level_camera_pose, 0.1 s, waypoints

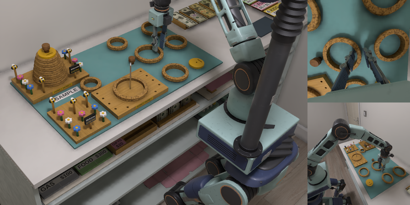R 73 976 1477, 0 100 1, 74 0 68, 31. Base. Camera 1021, 3 67 74, 100 -5 0
R518744619500600501574500568031 B500500500

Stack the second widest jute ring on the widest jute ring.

R518746619
